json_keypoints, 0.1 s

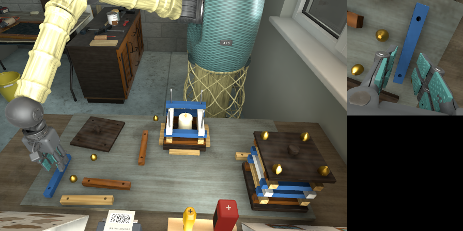R 866 -603 899, 0 0 -100, 6 -100 0, 38. Base. Camera 1261 -151 1514, -74 -8 -67, -11 99 0
{"arm": {"points": [866.0, -602.3, 1018.8, 864.1, -573.4, 898.7, 867.8, -631.6, 898.8]}, "base": [0.0, 0.0, 0.000]}

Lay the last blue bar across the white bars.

{"arm": {"points": [865.6, -601.5, 1018.7, 863.9, -572.8, 898.6, 867.6, -631.0, 898.8]}, "base": [0.2, 0.0, 0.000]}
